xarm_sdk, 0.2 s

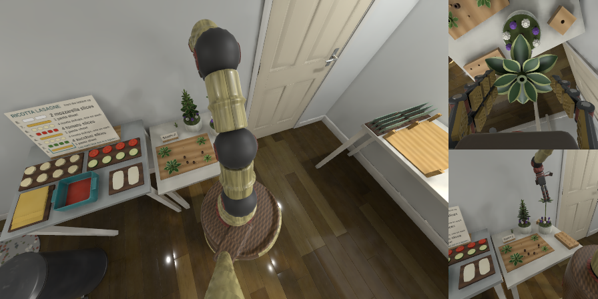R 453 -475 352, -24 -12 -96, 45 -89 0, 86. Base. Camera 13 129 959, 27 -43 -86, -84 -54 0
arm.set_servo_cartesian([453.3, -474.7, 351.6, 179.9, 15.4, 26.6])
arm.set_gripper_position(551)
base.move(0.0, 0.0, 0.0)

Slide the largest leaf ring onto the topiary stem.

arm.set_servo_cartesian([453.0, -475.4, 333.9, 179.8, 15.4, 26.6])
arm.set_gripper_position(547)
base.move(0.0, -0.1, 0.0)
